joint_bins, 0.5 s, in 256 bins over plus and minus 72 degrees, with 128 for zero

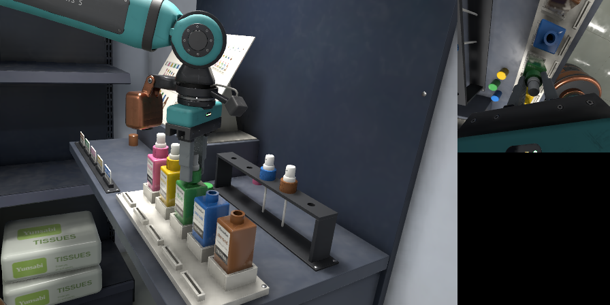R joints 9 5 97 0 78 -155, 697 -101 930, 0 0 -100, -56 -83 0, 31. Camera 650 -708 1165, 17 94 -31, 99 -15 9

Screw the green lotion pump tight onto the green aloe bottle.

128 128 128 128 128 233 57
